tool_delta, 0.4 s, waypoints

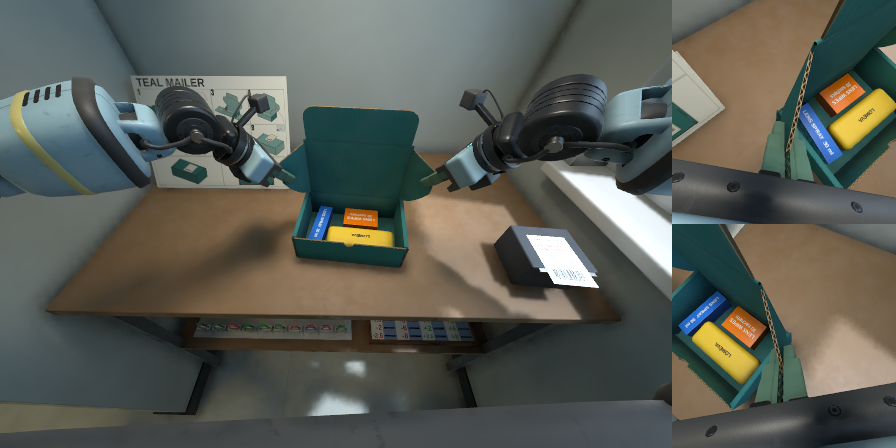R 190 283 366, -35 80 49, 75 -7 65, 2. L -107 302 405, 48 77 42, 59 7 -81, 2. Base. Head -2 49. Camera 453, 0 75 66, 100 0 0

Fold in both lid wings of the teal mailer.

R500473503468505542498 L499526505534505461498 B500500500 E500500
